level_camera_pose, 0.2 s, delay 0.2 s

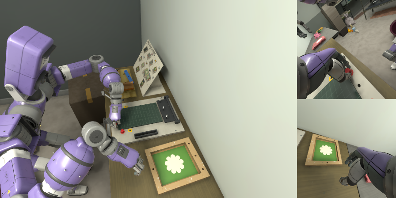R -72 633 262, 0 100 0, 95 0 -30, 47, tips 15 16 124, 21 78 125, 4 78 126, -12 79 122. L -200 781 564, 0 100 0, 3 0 100, 11, tips 15 -33 124, 24 -60 125, 6 -59 125, -10 -43 56. Base. Camera 822, 0 71 71, 100 0 0
R482658315500600500595500470047t500500500i500500500m500500500r500500500 L450695391500600500503500600011t500500500i500500500m500500500r500500500 B500500500

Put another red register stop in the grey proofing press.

Rr500499500 L450697391500600500503500600000t501487496i499507498m500506497
